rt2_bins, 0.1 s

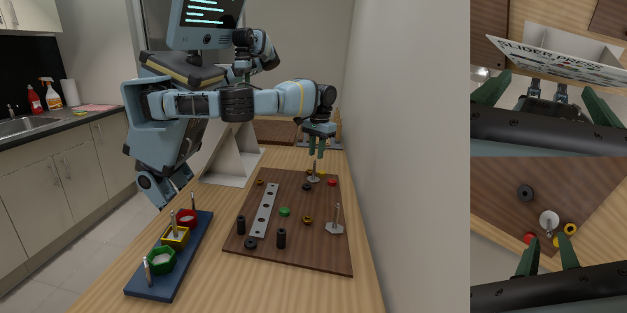R 611 -129 121, 1 0 -100, -74 67 -1, 28. L 289 76 312, 0 0 -100, 0 -100 0, 110. Base. Camera 583 -1018 478, -28 88 -39, 96 29 -3

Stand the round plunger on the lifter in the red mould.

0 129 128 121 128 128 128 190 128 128 128 128 128 128 0 128 128 128
